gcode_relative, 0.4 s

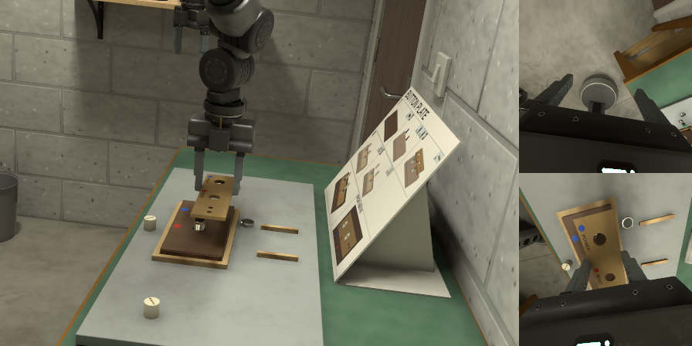R 318 -536 106, 0 0 -100, 72 -69 1, 55. L 651 54 220, 0 0 -100, 0 -100 0, 110. Base. Camera -313 -1330 498, 64 69 -34, 76 -64 11

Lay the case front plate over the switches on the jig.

T1 G91 G1 X-11.6 Y10.4 Z0.0 A0.0 B0.0 C0.0 S49.2
